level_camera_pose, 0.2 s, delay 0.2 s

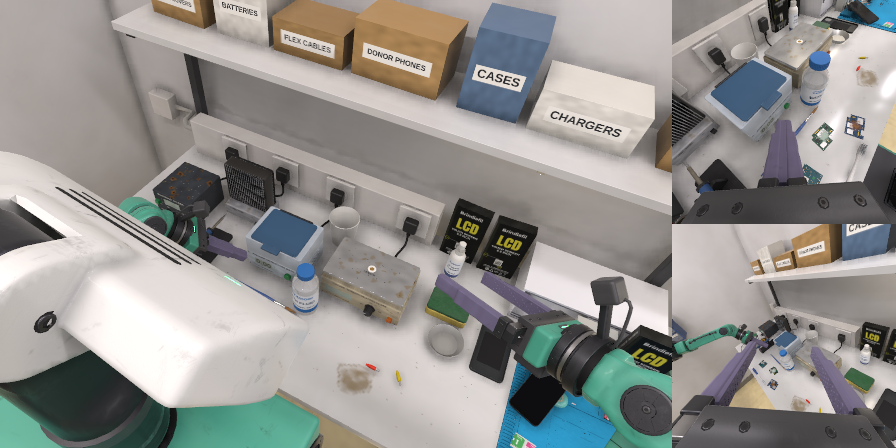R 197 468 323, -49 32 81, 84 41 35, 80. L -168 770 587, 70 69 18, 25 0 -97, 0. Camera 905, 4 75 66, 100 -5 0
R549617331451532581584541535080 L458693397570569518525500403000

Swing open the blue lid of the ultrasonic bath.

R549617330451532581584541535080 L459694397569570519526500403000
